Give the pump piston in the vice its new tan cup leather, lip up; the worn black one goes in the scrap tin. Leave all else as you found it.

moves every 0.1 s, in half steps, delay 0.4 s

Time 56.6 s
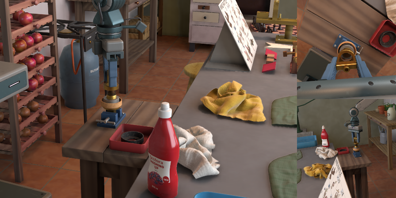C521 R474614570500600500533500405041e404516609

R499524496
R499528498
R500518500
R500510500
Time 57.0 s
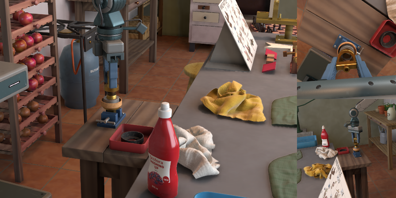C521 R474614570500600500532500405041e405516609

hold
hold
R498506501500522500500
R498506501500548500500
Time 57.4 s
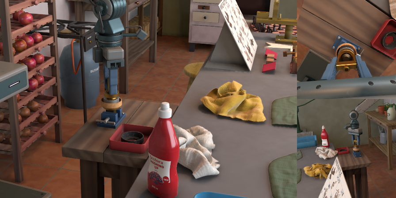C521 R474619570500600500532500405041e407518608

R498506501500574500500
R498506501500584500500
R500506500500568500500
R499508498500540500515
hold
